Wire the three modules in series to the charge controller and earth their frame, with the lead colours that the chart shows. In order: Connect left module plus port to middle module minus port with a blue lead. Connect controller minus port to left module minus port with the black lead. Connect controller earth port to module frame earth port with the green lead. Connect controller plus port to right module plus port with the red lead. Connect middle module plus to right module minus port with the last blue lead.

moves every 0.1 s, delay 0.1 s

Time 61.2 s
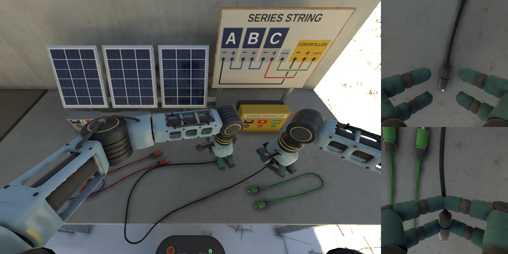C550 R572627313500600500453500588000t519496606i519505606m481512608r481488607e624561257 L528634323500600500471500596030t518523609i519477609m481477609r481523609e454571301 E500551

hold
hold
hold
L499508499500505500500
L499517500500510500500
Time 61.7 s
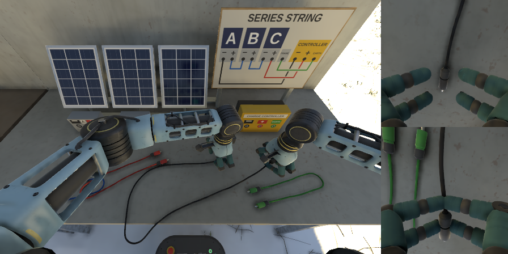C550 R572627313500600500453500589000t519496606i519505606m481512608r481488607e624561257 L527634323500600500471500596030t518523609i519477609m481477609r481523609e454571301 E500551

L499522500501511500500t500496498i500505498m500505498r500495498
L500521500501509500500t500499500i500501500m500501500r500499500
L500519499t500495498i500507497m500507497r500493497
L499517498t500500501i500500501m500500501r500500501
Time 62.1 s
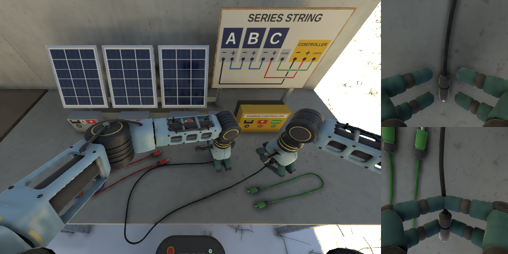C550 R572627313500600500453500589000t519496606i519505606m481512608r481488607e624561257 L527641323500600500483500598026t518521608i519479608m481479608r481521608e455574300 E500551

L499511498r500501501
hold
L499501500
Lt500495501i500504501m500504501r500496501
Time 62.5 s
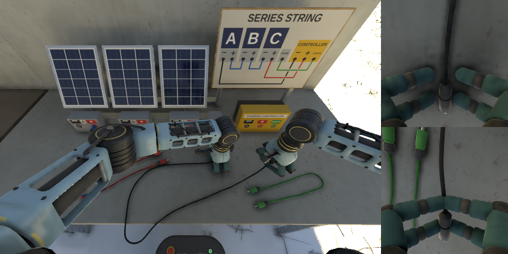C550 R572627313500600500453500589000t519496606i519505606m481512608r481488607e624561257 L527645323500600500484500599024t518520609i519480608m481480608r481520608e456576299 E500551

hold
Lt500495500i500505500r500495500
Lt500495500i500505500m500505500r500495500
Lt500495500i500505500m500505500r500495500
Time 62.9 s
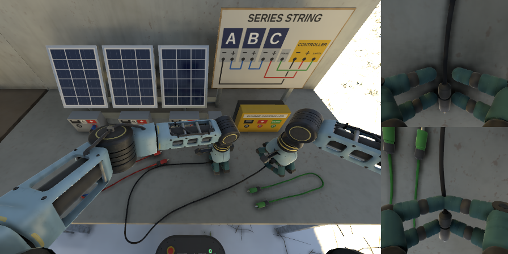C550 R572628313500600500453500589000t519496606i519505606m481512608r481488607e624561258 L528645324500600500484499599016t518516609i519484609m481484609r481516609e456576299 E500551

Lt500495500i500505500r500495500
Lt500495500i500505500m500499500r500501500
Lt500495500i500505500
Lt500495500i500505500
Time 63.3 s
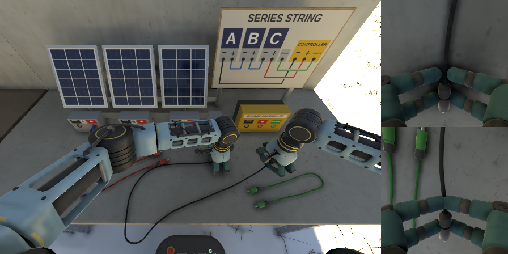C550 R572627313500600500453500589000t519496606i519505606m481512608r481488607e624561258 L528645324500600501484499599004t518510609i519489609m481486609r481514609e456576299 E500551

Lt500495500i500505500
Lt500497497i500506496m500506497r500494497
Lt500489490i500517485m500517487r500482487
Lt500484483i500524473m500524476r500476476
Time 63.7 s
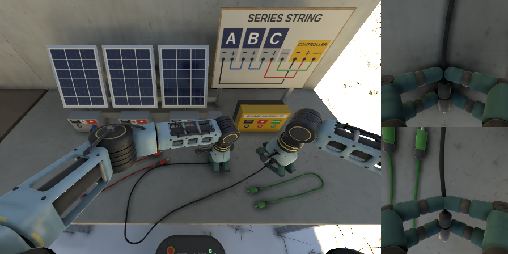C550 R572627313500600500453500589000t519496606i519505606m481512608r481488607e624561258 L528645324500600500484499599000t518507610i519491610m481485608r481515609e456575299 E500551

L498500498500500499500t500483481i500524470m500524473r500475472
L498498498t500484484i500523473m500524474r500476473
L499488499t500485485i500522474m500523475
L499477499i500522475
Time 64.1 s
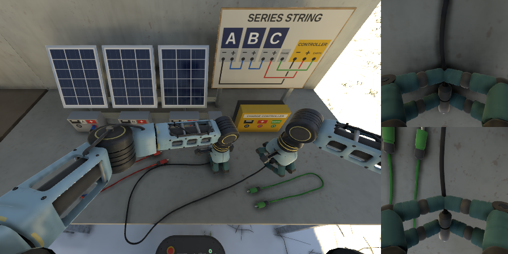C550 R572627313500600500453500589000t519496606i519505606m481512608r481488607e624561257 L527645323500600500484500599000t518505606i519494607m481488607r481512608e456576299 E500551

L500470499
L499471499e498485506
L499480499
hold
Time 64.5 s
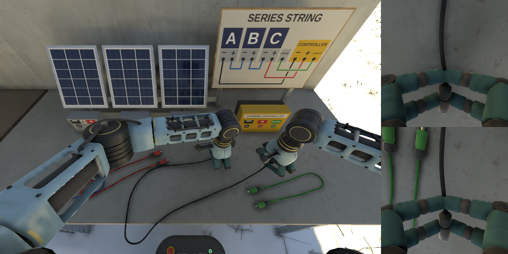C550 R572627313500600500453500589000t519495606i519505606m481512608r481488607e624561257 L527636323500600501484500599000t519505606i519494606m481488607r481512608e454572301 E500551

hold
hold
Li500521476
R499498499 L498498499
R499493499501499499500 L492492499501498499500
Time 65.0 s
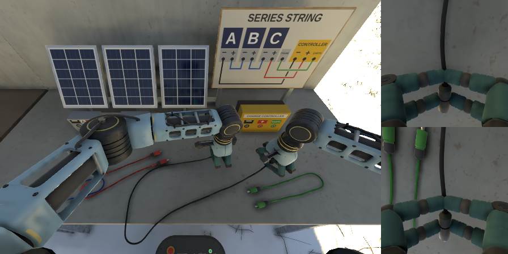C550 R572627313500600500453500589000t519496606i519505606m481512608r481488607e624561257 L527634323500600500484500599000t519504606i519495606m481488607r481512608e454570301 E500551

R498487501503497499500 L484485500503496498500
R498477502505494499500 L472474501506493497500
R497469504507492499500 L462464501508491496500
R496461505509491498500 L454455502510488494500
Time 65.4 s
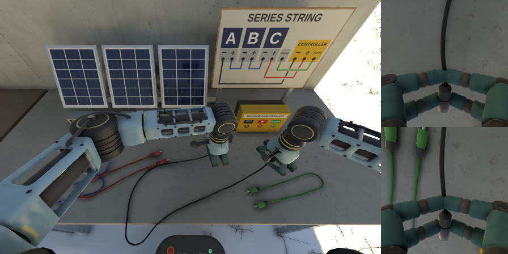C551 R572623313501600503451498587000t519496606i519505606m481512608r481488607e624560257 L523629324502600504480497598000t519505606i519495606m481488607r481512608e447569303 E500551

R496457505510490498500 L449450502510487493500
R496456506510489497500 L446449503510486492500
R497457506510489497500 L444450503510486493500
R497460507510488496500 L441453504509485494500
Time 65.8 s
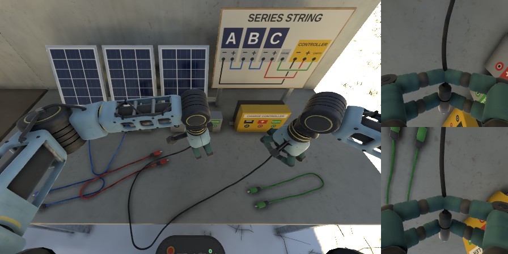C550 R571609316502599515440489579000t519496606i519505606m481512608r481488607e625556255 L506612325510598518464487593000t519505606i519495606m481488607r481512608e425563303 E500551

R496463507510488496500 L438457504509484494500
R496467508510487495500 L435462504508483495500
R495472508509487495500 L433467504507482496500e447484464
R495478509508486495500e499495504 L430474505506481498500e451485460
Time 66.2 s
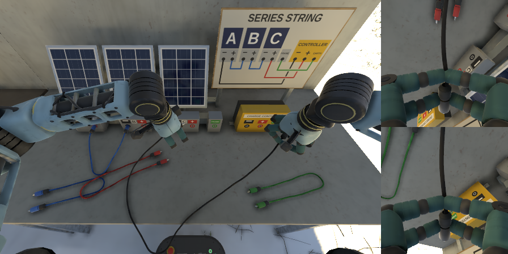C550 R570595319504596528428483567000t519496606i519505606m481512608r481488607e626553254 L484596328513594531446480582000t519505606i519495606m481488607r481512608e404558294 E500551

R496484510508486494500 L429481505505480499500
R496492510506486494500 L427491505504480500500
R496501510503486494500 L426499506502480500500
R496510510501486495500 L427510506499480500500
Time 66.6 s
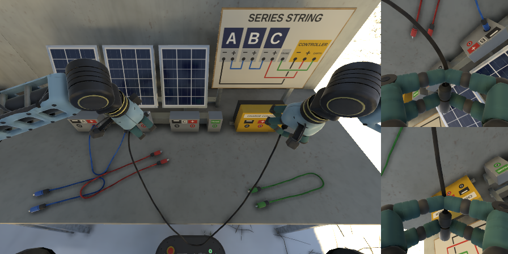C550 R569589323504593538416483552000t519496606i519505606m481512608r481488607e626552256 L459589330507591540428477565000t519505606i519495606m481488607r481512608e386553278 E500551

R496518510498486495500 L429518506497480500500
R496525510496486495500 L431526505495481500500
R497530510494486496500 L432530506494482500500
R496533510493487496500 L434533506492482499500
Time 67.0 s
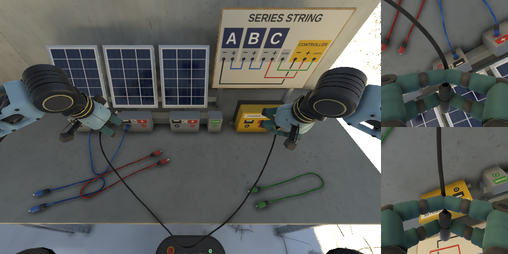C550 R568594328504593537407489536000t519496606i519505606m481512608r481488607e624554260 L433595333498592538414479546000t519505606i519495605m481488607r481512608e377553261 E500551

R497535509491487497500 L435534505491482498500
R497536509490487497500 L436536505490483496500
R497538509488487498500 L437538505489483495500
R497539510487487498500 L437539505488483495500
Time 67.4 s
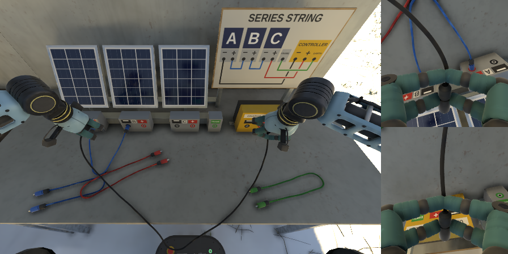C550 R567605331502596528403496523000t519496606i519505606m481512608r481488607e622559265 L412606335494596529406485530000t519505606i519495605m481488607r481512608e375553254 E500551

R497539510486488499500 L439538506487483495500i500520477
R497536510488489499500 L446536506488485495500
R498533509489490500500i500478474 L455533507489488496500e508509523
R498530512492492500500e484510518 L465530510492490497500
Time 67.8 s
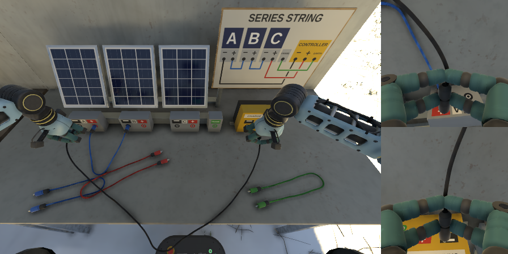C550 R566621335501600510400500505000t519495607i519505607m481512608r481488607e617565272 L387621337498599510400497509000t519505607i519495606m481488607r481512608e376556256 E500551

R499529515494495500500 L475527515494493499500
R500525519497497500500 L486524518497496500500
R501522519 L496521519
R501513513 L501513514
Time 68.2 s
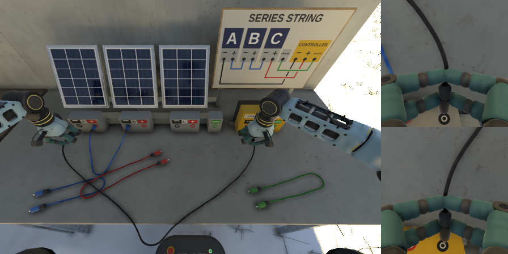C550 R565632340500600501400500497000t519495607i519506607m481512608r481488607e611569279 L376632342500600501400500499000t519505607i519495606m481488607r481512608e381559266 E500551

R501506505
hold
hold
L501499499
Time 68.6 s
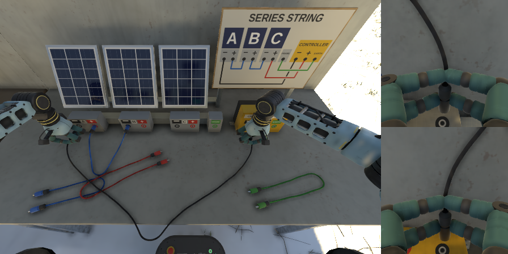C551 R565636344500600501400500497000t519495607i519506607m481512608r481488607e608570280 L376636345500600501400500499000t519505607i519495606m481488607r481512608e383561270 E500551

hold
hold
L502499500
R502499499 L503499500
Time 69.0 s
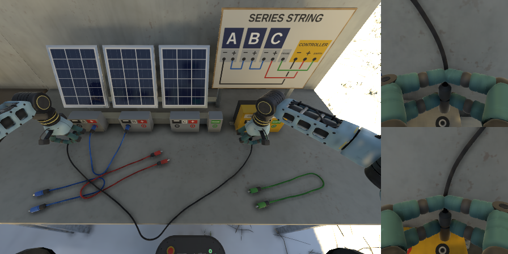C551 R565636344500600501400500497000t519495607i519506607m481512608r481488607e608570280 L376636345500600501400500499000t519505607i519495606m481488607r481512608e383561270 E500551

hold
hold
hold
R501500507497501500500 L501499505500501500500
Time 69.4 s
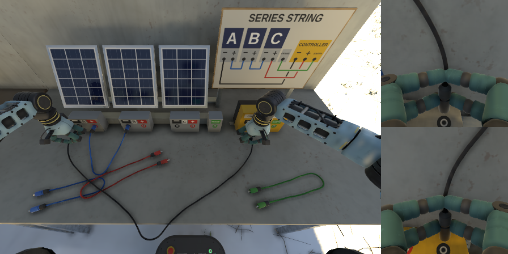C550 R565636344500600501400500497000t519495607i519505607m481512608r481488607e608570280 L377636346500600501400500499000t519505607i519495606m481488607r481512608e383562271 E500551

R501499513494501500500 L500498511499501500500
R501499516493501500500 L500498514499501500500
R501499514495501500500 L501499513
R501499510 L501499511500501500500
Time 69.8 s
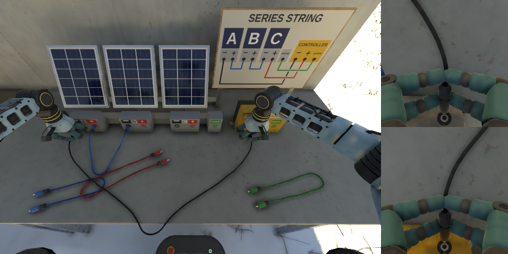C550 R565636348500600495400500498000t519495607i519505607m481512608r481488607e604571285 L377636349500600500400500500000t519505607i519495606m481488607r481512608e386562275 E500551

R501499508 L501498509
R501499508 L501498508
R501500510 L502499509
R501500513 L502499512
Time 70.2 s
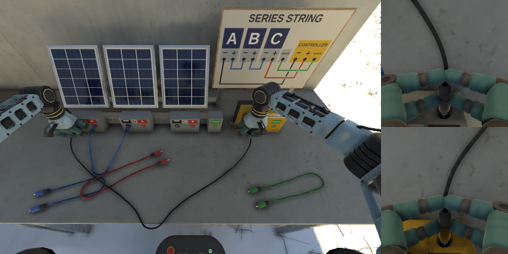C550 R566636351500600493400500499000t519495607i519506607m481512608r481488607e601571288 L377636353500600500400500501000t519505607i519495606m481488607r481512608e390563280 E500551

R501500514 L502499513
L502499512
hold
R501500509
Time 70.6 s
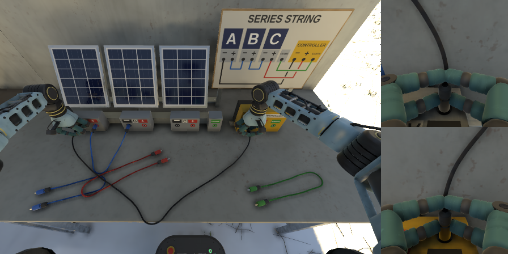C550 R566636355500600493400500499000t519495607i519506607m481513608r481488607e599571291 L377636356500600500400500501000t519505607i519495606m481488607r481512608e393564285 E500551

hold
hold
R501500505 L501499503
R501500501500500500500 L501499500
R501500498 L501499498
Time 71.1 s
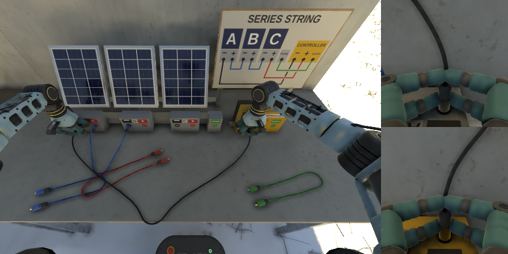C550 R566636354500600494400500499000t519495607i519506607m481513608r481488607e599571291 L377636356500600500400500501000t519505607i519495606m481488607r481512608e392564284 E500551

R501500497 L501498496
hold
hold
L501498497
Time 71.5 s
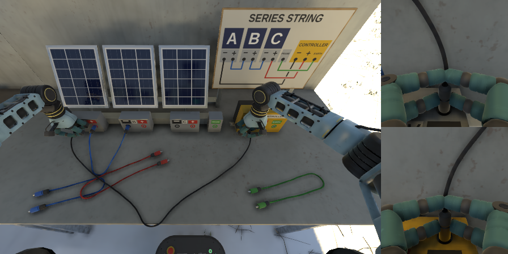C551 R566636352500600494400500498000t519495607i519506607m481512608r481488607e601571287 L377636354500600500400500501000t519505607i519495606m481488607r481512608e390564279 E500551

hold
hold
R501499499 L501498499
R501499500i500479475m500476474r500523475 Lt500485485m500523475r500476474
Rt500509490i500485483m500481482r500518483 L501498499t500492491i500514486m500518483r500481482
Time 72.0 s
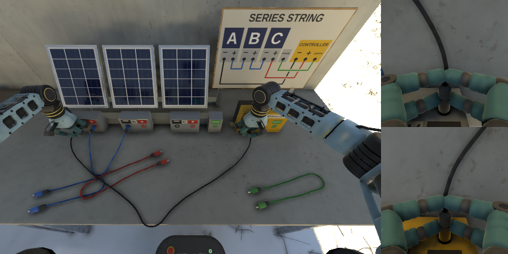C551 R566636351500600494400500499000t519495607i519506607m481513608r481488607e601571287 L377636353500600500400500501000t519505607i519495606m481488607r481512608e390563279 E500551

Rt500495498i500502496m500496495r500503496 Lt500506499i500497498m500503496r500496495
Rt500484502i500516502m500509501r500490502 Lt500517502i500483503m500491501r500509501
Rt500483502i500518503m500511502r500489502 Lt500518503i500481503m500488502r500511501
Ri500517504m500511502r500488502 Lt500515502i500483503m500488502r500511501
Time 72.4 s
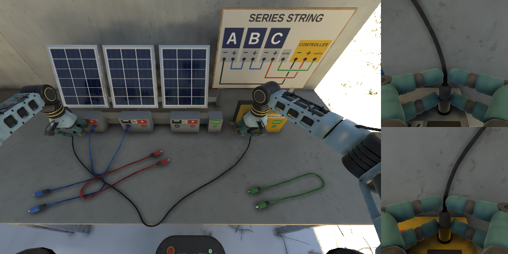C551 R566636352500600494400500499011t519485608i519513607m481516608r481484608e601571287 L377636354500600500400500501012t519515607i519487607m481484607r481516608e390564280 E500551

Ri500508502m500506501r500494501 L501499499t500505501i500492501m500494501r500506501
Rt500499500i500502500m500502500r500498500 Li500498501m500499501r500502501
R501498499 L501498499t500499500m500501500r500499500
R501490498m500499500r500501500 L501489498t500499500r500499500
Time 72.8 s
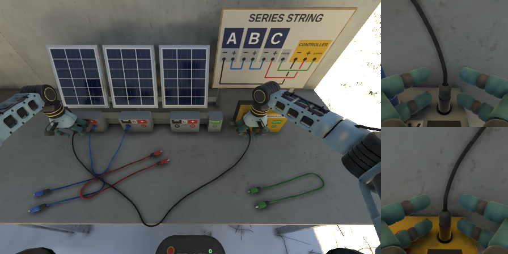C551 R566636352500600494400500499031t519477609i519524609m481524609r481476609e600571288 L377636354500600500400500501032t519524609i519476609m481476609r481524609e390564280 E500551

R501479495 L500479495
R500471489 L501471489
R500468481500499500500 L502467481500499500500
R497464471502495501500e521486486 L509463472502497500500
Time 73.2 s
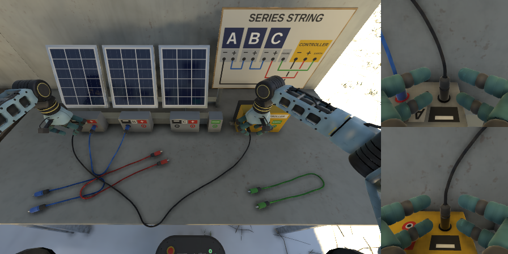C551 R565628350500600494400500498030t519477609i519523609m481523609r481477609e602569286 L377628352500600500400500501030t519523609i519477609m481477609r481523609e387561277 E500551

R493462463504490501500 L519461465504493500500
R487467460508482501500 L537466465509487501500
R481475461511475501500 L553473469512481501500
R477482465512469500500 L563482474514477499500
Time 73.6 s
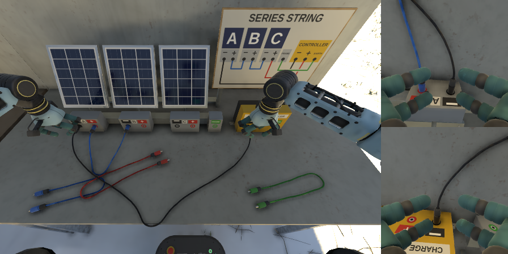C550 R562616338500600502401501483030t519477609i519523609m481523609r481477609e611564280 L385616341498600508401499490030t519523609i519477609m481477609r481523609e379556262 E500551

R475487468511467499500 L568487478514476497500
R474491469509466498500 L569491479512476494500
R474494469507466498500 L569493479510477491500
R473496469505466497500 L569496479508477489500
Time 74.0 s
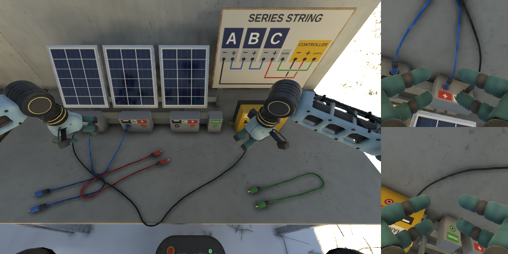C550 R553611327499599516416507446030t519477609i519523609m481523609r481477609e616562275 L408611334495597524408505461030t519523609i519477609m481477609r481523609e375553253 E500551

R474498469503466497500 L569498479505477488500
R473501469500467496500 L569501479502477487500
R473504470498467496500e491501512 L569504480500477486500e510509530
R473506471497467496500 L569507480499477486500
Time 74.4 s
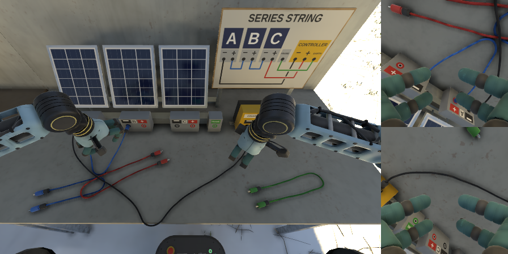C550 R543611316496598518446513417030t519477609i519523609m481523609r481477609e615563275 L433610326501596530425520437030t519523609i519477609m481477609r481523609e376555257 E500551

R474508471496467496500 L568508480497478486500
R474509471495467496500 L568509479496478487500
R473510471495468496500 L567510480496478488500
R475510473495470496500 L563510482497480489500
